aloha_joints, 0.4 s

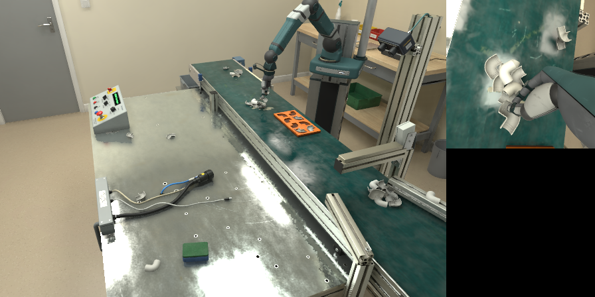R joints 28 38 101 38 133, 551 -243 965, 61 17 -78, -73 -27 -63, 0, tips 21 35 125, 20 46 121, 5 40 64. Torso joints 714. Base. Camera 2286 435 1774, -74 -41 -53, -48 88 0
[0.487, 0.669, 1.756, 0.663, 2.328, 0.00, 0.021, 0.035, 0.125, 0.020, 0.046, 0.121, 0.005, 0.040, 0.064, 0.714, 0.000, 0.000, 0.000]

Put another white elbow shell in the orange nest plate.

[0.321, 0.651, 1.809, 0.565, 2.040, 0.00, 0.021, 0.041, 0.123, 0.020, 0.043, 0.119, 0.005, 0.040, 0.064, 0.714, 0.000, 0.000, 0.000]
